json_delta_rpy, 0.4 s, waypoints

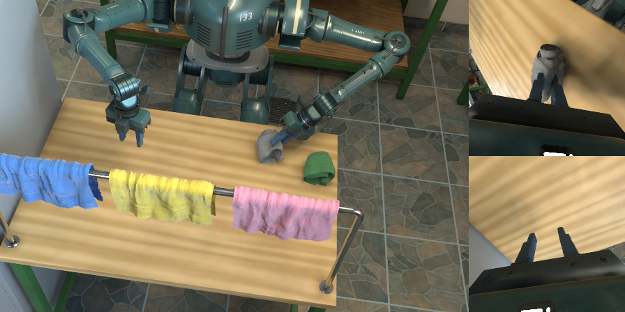R 532 -206 1004, 0 0 -100, 25 97 0, 43. L 344 212 849, 21 -60 -77, -27 72 -64, 15. Base. Camera 1476 117 2210, -61 -2 -79, -12 99 7

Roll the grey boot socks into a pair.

{"right": {"position": {"x": 0.1, "y": 0.0, "z": 0.0}}, "left": {"position": {"x": -0.2, "y": 0.3, "z": 3.6}, "rotation": {"roll": 2.7, "pitch": 0.9, "yaw": 0.0}, "grip": 0.26}, "base": {"forward": 0.0, "left": 0.1, "turn_left": 0.0}}
